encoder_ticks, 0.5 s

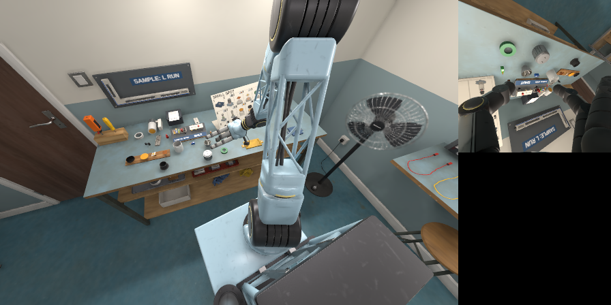R joints 27 23 -1 133 -102 -41 -19, 595 -79 184, 46 48 -75, -31 88 37, 76, tips 0 -51 176, 30 123 159, 0 48 178, -30 123 159. Torso joints 563. Base. Camera 8 171 857, 55 -27 -79, -43 -90 0
2355,2308,2041,3565,893,1583,1828,76,0,-51,176,30,123,159,0,48,178,-30,123,159,563,0,0,2048

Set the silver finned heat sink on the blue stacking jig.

2347,2390,2061,3559,980,1507,2321,76,0,-51,176,30,125,156,0,48,178,-30,125,156,563,0,0,2048
